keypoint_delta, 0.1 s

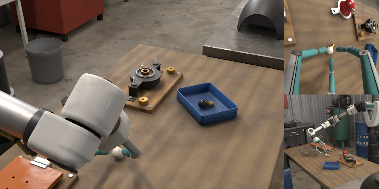R -61 529 678, 4 76 64, 89 -32 33, 31, tips 0 -22 200, 19 11 199, -19 11 199. Camera 577, 0 51 86, 100 1 0

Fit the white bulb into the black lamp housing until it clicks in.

R501503502499501499499500499t500500500i500500500m501500500
